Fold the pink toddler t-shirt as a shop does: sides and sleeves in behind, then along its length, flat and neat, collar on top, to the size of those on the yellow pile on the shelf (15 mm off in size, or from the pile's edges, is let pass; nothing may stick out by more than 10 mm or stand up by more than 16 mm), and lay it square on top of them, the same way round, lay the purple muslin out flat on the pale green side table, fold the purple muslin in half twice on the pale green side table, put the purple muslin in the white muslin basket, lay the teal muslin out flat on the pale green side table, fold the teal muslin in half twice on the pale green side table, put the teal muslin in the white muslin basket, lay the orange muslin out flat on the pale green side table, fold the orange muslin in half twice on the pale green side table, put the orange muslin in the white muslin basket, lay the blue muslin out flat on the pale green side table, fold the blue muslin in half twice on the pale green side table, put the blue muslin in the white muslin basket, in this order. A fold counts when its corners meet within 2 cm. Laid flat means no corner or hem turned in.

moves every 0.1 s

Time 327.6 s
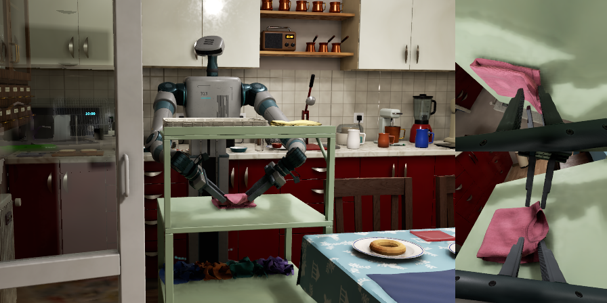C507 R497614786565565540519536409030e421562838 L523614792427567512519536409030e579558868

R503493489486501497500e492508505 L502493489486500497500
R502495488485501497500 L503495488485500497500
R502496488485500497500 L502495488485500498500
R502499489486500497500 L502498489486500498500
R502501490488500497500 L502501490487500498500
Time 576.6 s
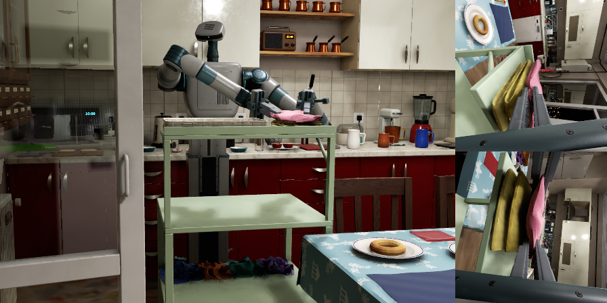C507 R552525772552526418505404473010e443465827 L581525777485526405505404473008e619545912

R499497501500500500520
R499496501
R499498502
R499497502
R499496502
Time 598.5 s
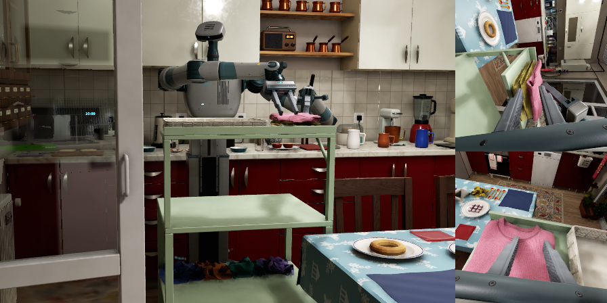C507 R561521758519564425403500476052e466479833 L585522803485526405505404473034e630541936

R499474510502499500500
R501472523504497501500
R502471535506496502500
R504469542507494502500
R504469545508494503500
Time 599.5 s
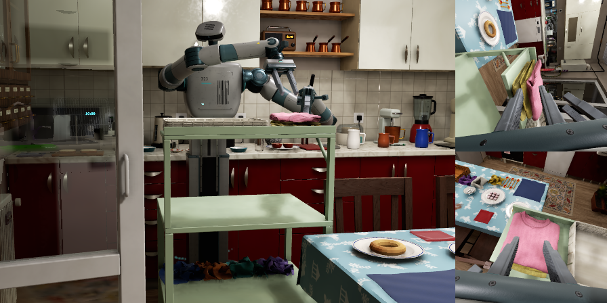C507 R564503779523574437406501466052e464464834 L585522803485526405505404473034e630540936

hold
hold
R483497508497496499508 L497500508504499506540
R467495516494492498500 L496502516509499511540
R453494522492489496500 L495504522513499516540
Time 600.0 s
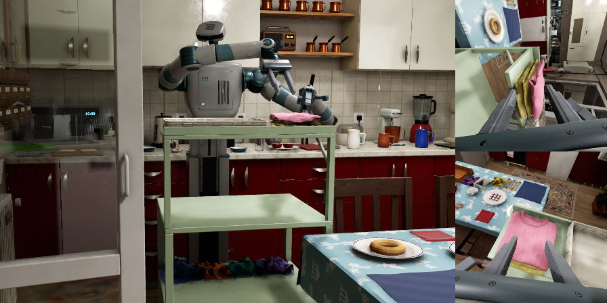C507 R559502782527571435408500462060e458464831 L585523805484530406512406467074e630540936

R447493524492488496500 L493504523514499517526
R447494525492488496500 L494505523514498518500
R448495525491487496500 L495509524514498518500
R448504523492486496500 L494522525515495516500
R447512520493485495500 L491538527515492513500
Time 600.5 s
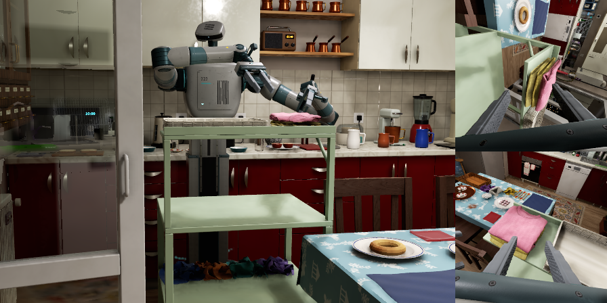C507 R538501791543561433416500446060e428466825 L583528815478544413535420451090e633536940

R444520517495485495500 L488550527515489510500
R443522516495485495500 L486555527515487509500e488523509
R443523516495484495500 L486557528515487508500
R444523516495484495500 L487557528515487508500
R444523517495484495500 L488557529515487508500e471543506
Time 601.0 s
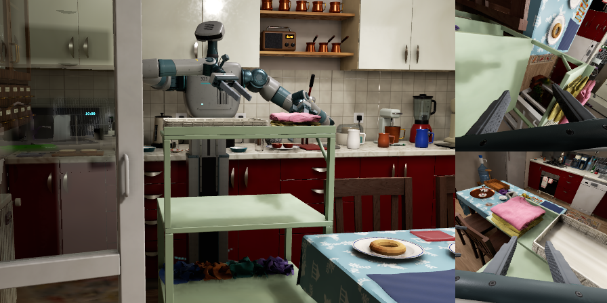C507 R516510797561552440429501429060e395478826 L578550826486559420554437444090e629544945

R445524516495485495500 L487556529515487509500e454560505
R451527514495487495500 L484553532511485510500e434576514
R457530511496489495500 L482550536507484512500e416582526
R463532510497491495500 L481548539503482513500e400582538
R466532510497492496500 L481547541502481513500e386575544
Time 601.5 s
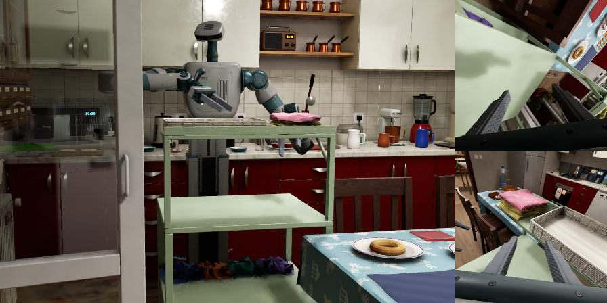C507 R498522801573544448442500419060e366491838 L572571839491566425574454451090e604572954

R467533509497492496500 L481547542501480513500e377562547
R466533509497492496500 L482547542502480513500e386543551
R466534508498492496500 L481547542501480513500e400525556
R466533508498493496500 L482546542501480513500
R467533508498493496500 L481546542501481513500
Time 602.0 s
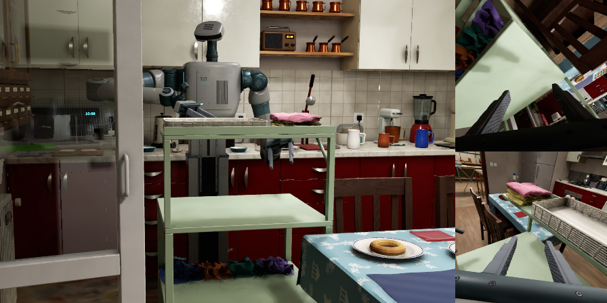C507 R484535804581538455451500413060e349500851 L564590855499566425592471472090e561589976

R468533509497493496500 L482546541501481513500e404495552
R470533510497493495500 L482547535499482512500e403488546
R472534511498494495500 L482549530498483511500
R473535511498495496500 L482550526497484509500
R474534511498495496500 L483550524496484508500e436476532
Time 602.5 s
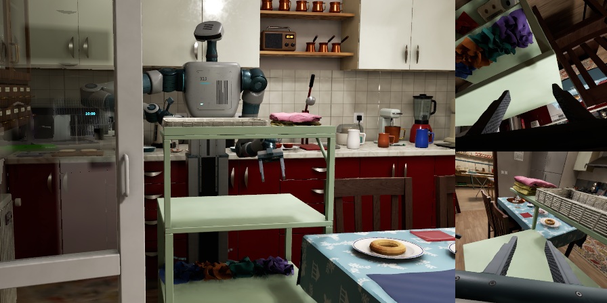C507 R472549808586531461458500409060e339507864 L556610868506565424599486496090e526585995

R476534511498495496500 L483550523496484508500e453476532
R476534512498495496500 L483550523496484508500e469477531
R475534512498496496500 L483550524496485509500e482479529
R476532511498496496500 L483547523496486508500e484482523
R483523508 L487534517497490506500e488488514
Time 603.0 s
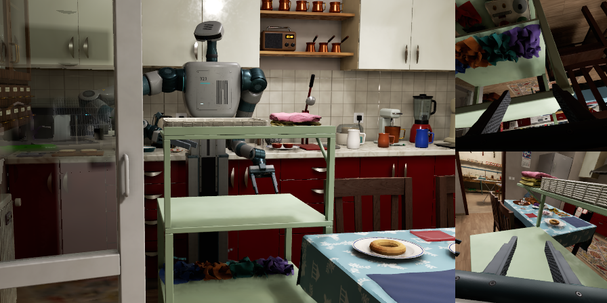C507 R462563812590525466464500407060e334515875 L549630877515562423598498517090e513576999

R491512505
hold
hold
hold
hold
hold
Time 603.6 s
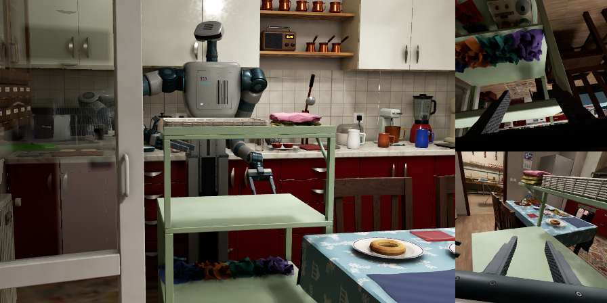C507 R461565813591524466465500406060e333517877 L548633878516562423598500520090e511574999

hold
R502499501 L502500501
R503499501
hold
hold
hold
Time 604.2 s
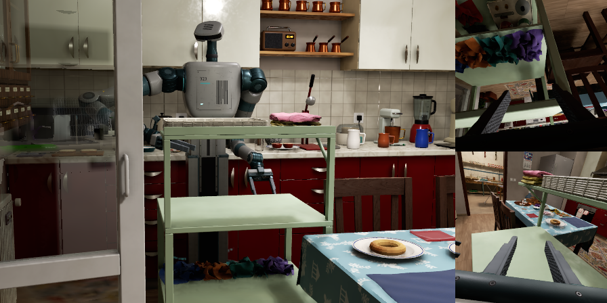C507 R461565813591524466465500406060e333517877 L548633878516562423598500520090e511574999

R497507504500499499500 L499515499499500500500
R493516507499498497500 L497531497498500500500
R490523509499498496500 L495545495497500500500
R489525509498498496500 L494549495496500500500
R489525509498498496500 L494551495496499500500
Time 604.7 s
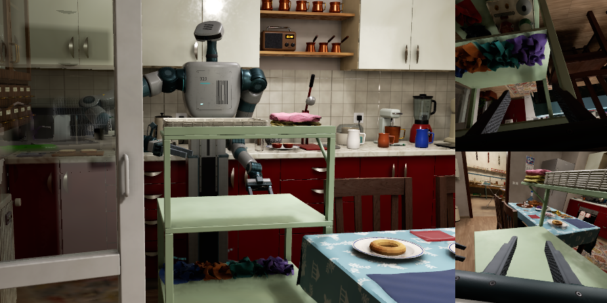C507 R458572815593521468467500405060e333522880 L547647876516559421598500520090e512576999

R490524509498498496500 L495549496
R493517507 L497535497498500499500
hold
R499502502
hold
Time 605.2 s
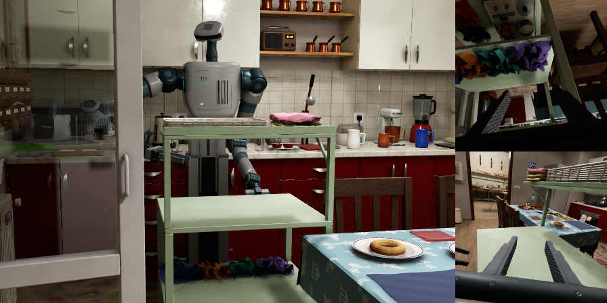C507 R455578817594517469469500405060e333526883 L545658875517557419598500520090e515579999

hold
hold
L501510493500500500460
L502520485500500500460
L503528478500500500460e501515470
L503530476500500500484e502515467
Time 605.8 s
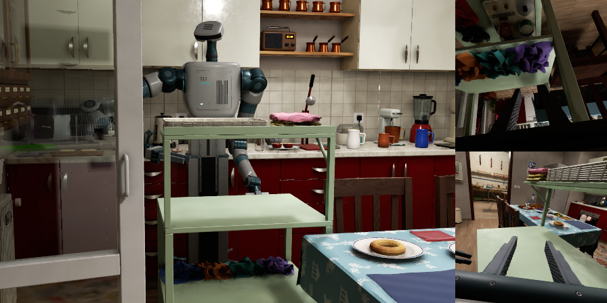C507 R455578817594517469469500405060e333526883 L546663871517557419598500520042e516582997

L503530476e503514466
L502530477e507514466
L503530477e510513466
L503531477500500501500e513513466
L503531477
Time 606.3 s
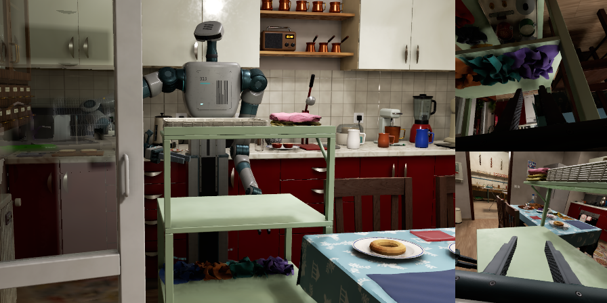C507 R455578817594517469469500405060e333526883 L547675861517556419598500520036e519588983

L503530476
L502527473500498500500
L503523469500497500500
L502520466501496500500
L503519465501496500500
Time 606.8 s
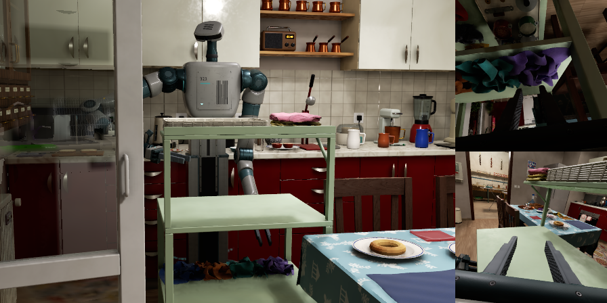C507 R455578817594517469469500405060e333526883 L548686850519556419597500523036e524592967

L502519465502496501500
L502518467502496501500
L502512476
L501507487
L500502496
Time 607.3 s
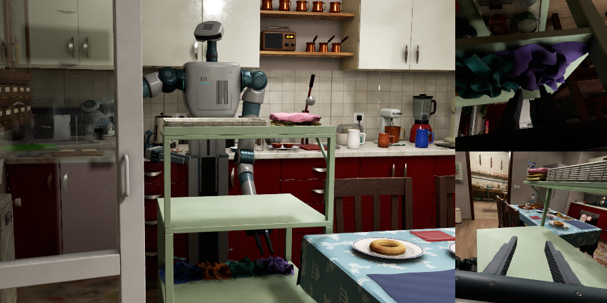C507 R455578817594517469469500405060e333526883 L549692838522558421596500527036e524593950

L500500499500500500500
hold
hold
hold
L502504497
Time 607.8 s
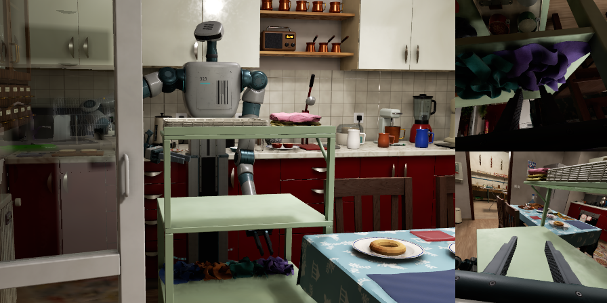C507 R455578817594517469469500405060e333526884 L548693837522558421596500527036e524593949

L504509493
L505512489500499500500
L506514487501499500500
L506514486
L505514486
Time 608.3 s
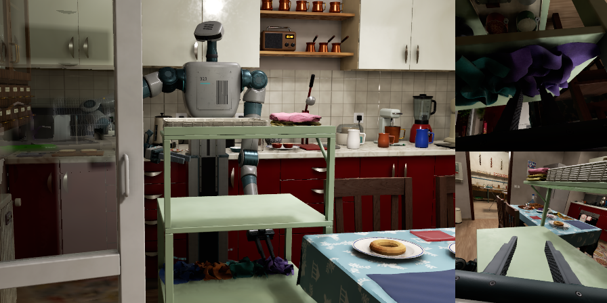C507 R455578817594517469469500405060e333526883 L550698832523558422596500528036e529593940

L505514487
L506514488501499501500
L505510491
hold
hold
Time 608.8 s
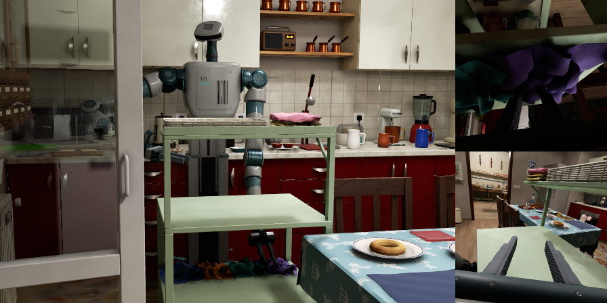C507 R455578817594517469469500405060e333526884 L552702828523559422596500529036e535590926

hold
hold
hold
L501499501500500500492
hold
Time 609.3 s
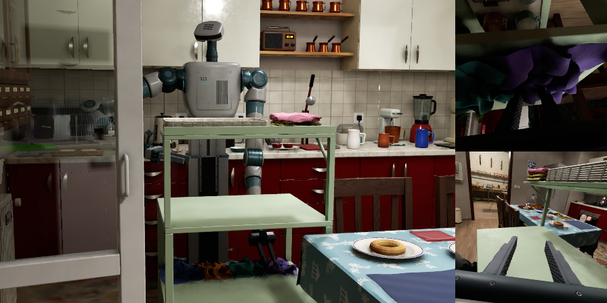C507 R455578817594517469469500405060e333526884 L552702828523559423596500529028e535590925

hold
L500499501500500500492
hold
L500499500500500500492
hold
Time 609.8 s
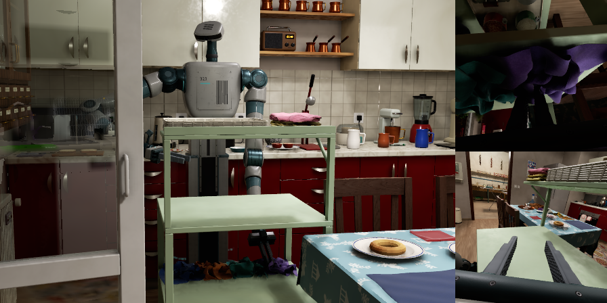C507 R455578817594517469469500405060e333526884 L552702828523559423596500529012e535590925

L500499500500500500495
L500499501
L501499501500500500497
hold
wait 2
L500499501
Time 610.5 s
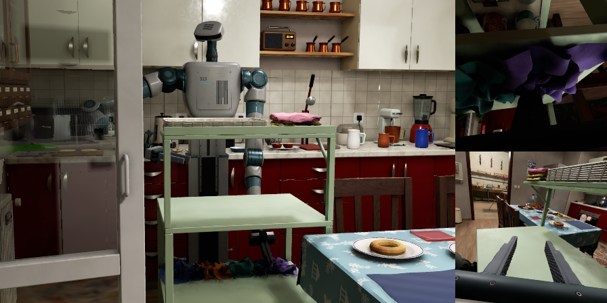C507 R455578817594517469469500405060e333526884 L552702828523559423596500529003e535590925

hold
hold
hold
L499492503498501499500
L498484506496501499500
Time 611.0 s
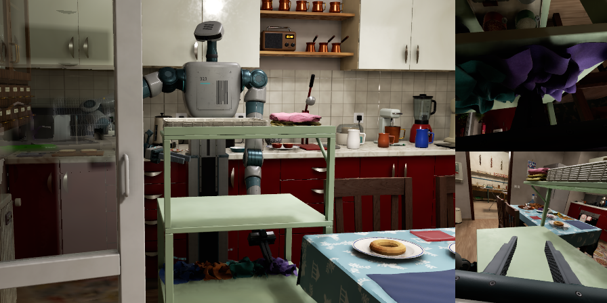C507 R455578817594517469469500405060e333526884 L552701828523558422596500529003e535590926

L497478509494501498500
L496474510493501498500
L496473510493501498500
L496474509493501498500e488503534
L496476511494501499500e490502531
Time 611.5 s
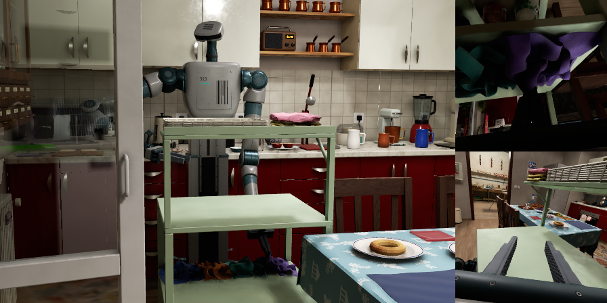C507 R455578817594517469469500405060e333526884 L550692832523551417596500527003e530593943

L496478513494502499500e493501530
L497478515494502499500e496501531
L497479515494502498500e498501530
L496480516495502498500e499500529
L496480515495501499500
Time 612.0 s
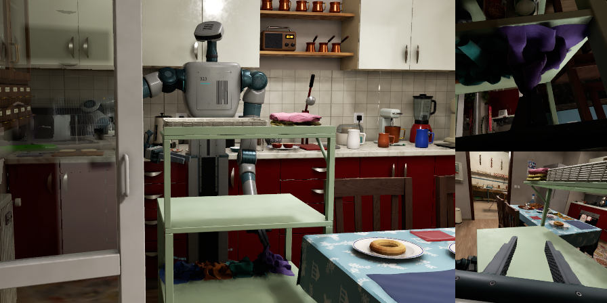C507 R455578817594517469469500405060e333526884 L548684838522545414597500525003e528594955

L496480515495501499500
L496481515495501499500
L497486511
hold
hold
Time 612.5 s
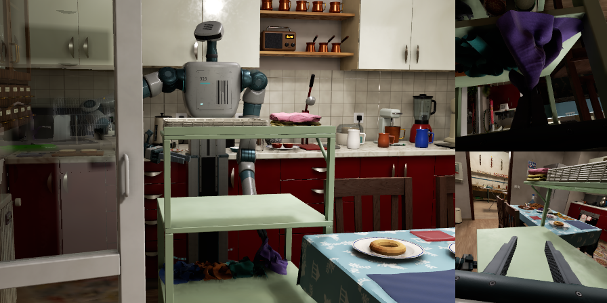C507 R455578817594517469469500405060e333526883 L547678842522541411597500524003e527593964

hold
hold
hold
hold
hold
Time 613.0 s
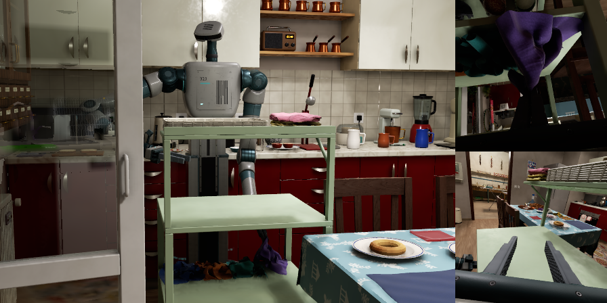C507 R455578817594517469469500405060e333526883 L547678842522541411597500524003e527593964

hold
hold
hold
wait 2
L501493512499501500500
L501487522498502500500
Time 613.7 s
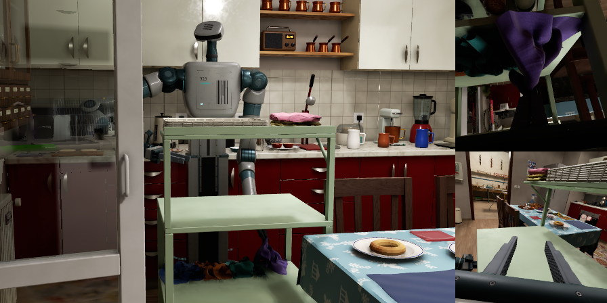C507 R455578817594517469469500405060e333526883 L547678842522541411597500524003e527593965

L502483532
L502481535497502500500e512494542
L501481535497502499500e515492542
L501481535497503499500e516491540
L500480532498504500500e515490539
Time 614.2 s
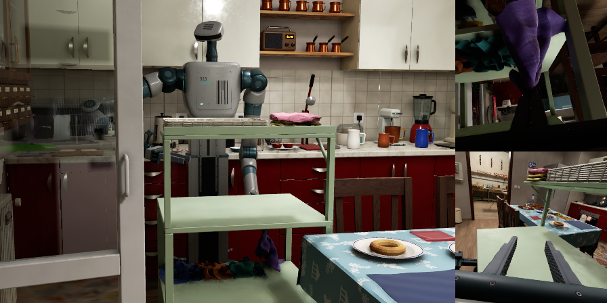C507 R455578817594517469469500405060e333526883 L547671856519538410598500521003e531590981

L500479529499505500500
L499478527500506500500
L499478526501506500500
L499478526501507500500
L500478526501507500500
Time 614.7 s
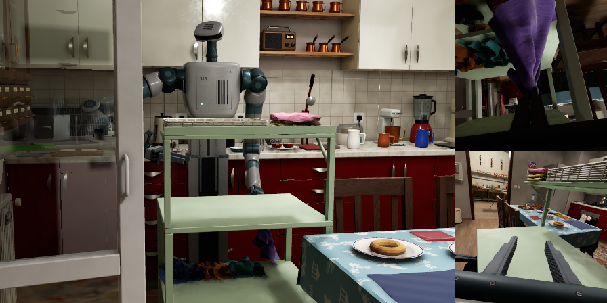C507 R455578817594517469469500405060e333526883 L547662867513539409599500514003e536585996

L500479526501507501500
L500478525501506501500
L498474519501508500500
L498470512501509500500
L498467506502510500500
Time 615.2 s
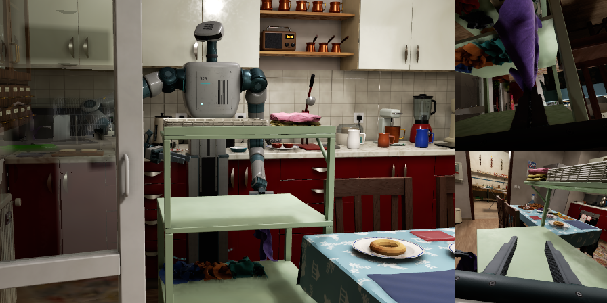C507 R455578817594517469469500405060e333526883 L547653875503541409600500504003e544579999

L498466504502511500500
L498465504502511500500
L498465504502511500500
L498465504502511500500
L499465503502511500500
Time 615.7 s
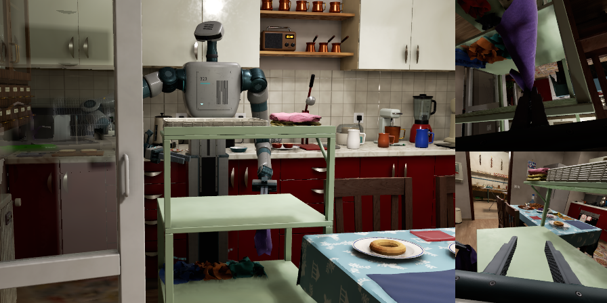C507 R455578817594517469469500405060e333526883 L546639877490544411599500489003e554574999

L499466504502511500500e527488508
L499467504502510500500e522490507
L499476503501507500500e514493504
L499486502500504500500e508496502
hold
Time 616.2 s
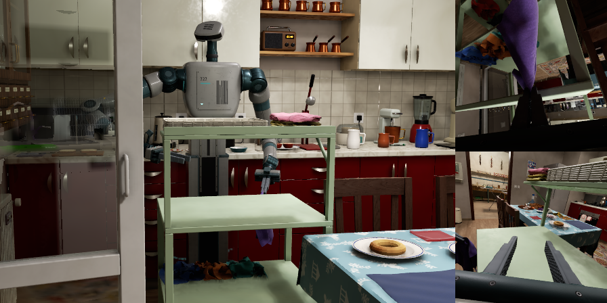C507 R455578817594517469469500405060e333526883 L545628878480547414597500477003e562570999

L500498501
hold
hold
hold
hold
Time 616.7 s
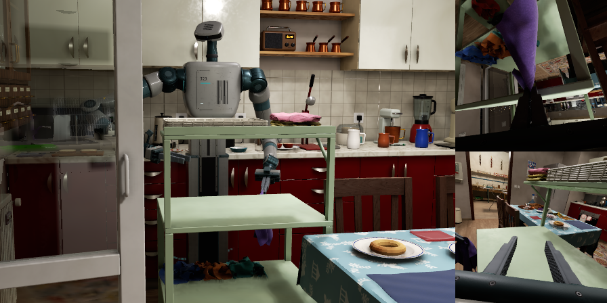C507 R455578817594517469469500405060e333526883 L545628878480547414597500477003e562570999

hold
hold
hold
hold
hold
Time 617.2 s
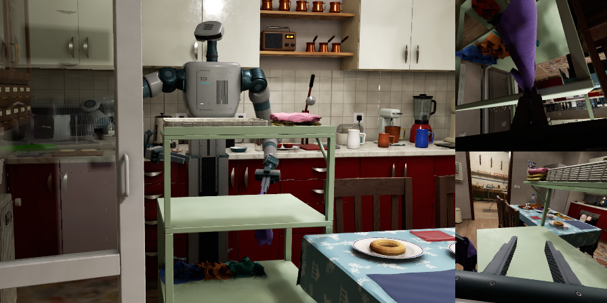C507 R455578817594517469469500405060e333526883 L545628878480547414597500477003e562570999

hold
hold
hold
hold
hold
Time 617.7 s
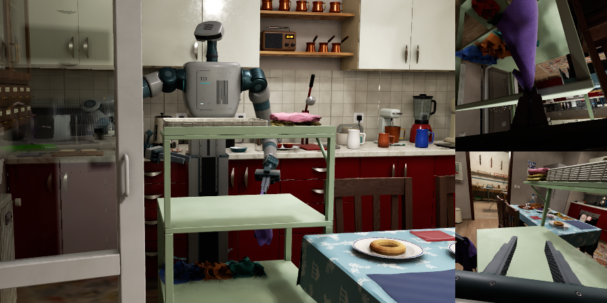C507 R455578817594517469469500405060e333526883 L545628878480547414597500477003e562570999

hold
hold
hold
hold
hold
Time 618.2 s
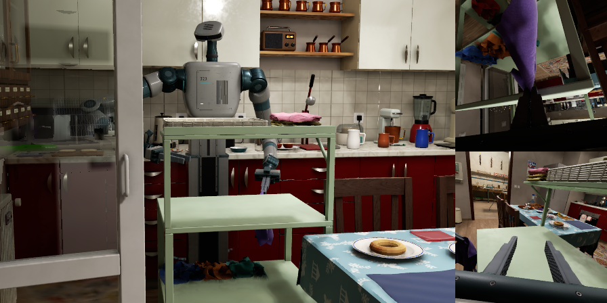C507 R455578817594517469469500405060e333526883 L545628878480547414597500477003e562570999

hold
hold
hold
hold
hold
